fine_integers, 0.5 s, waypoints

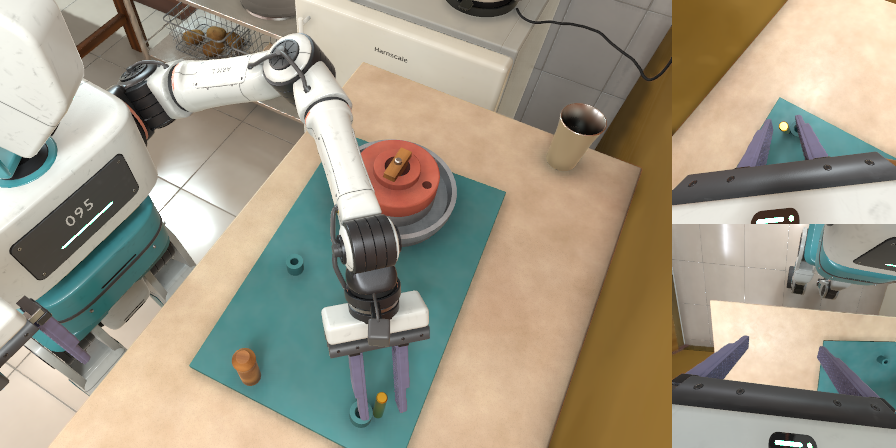R 323 -216 1223, 0 0 -100, 0 100 0, 128. L 647 39 1079, 35 -36 -86, -71 -71 0, 43. Camera 699 -155 1837, -30 45 -84, 83 55 0
32345,-21602,122304,2,-31415,-15,12800,64719,3930,107930,26358,-10949,7111,4267

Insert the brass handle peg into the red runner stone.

32339,-21602,122304,3,-31415,-13,12800,64715,3934,108009,26384,-10919,7124,0
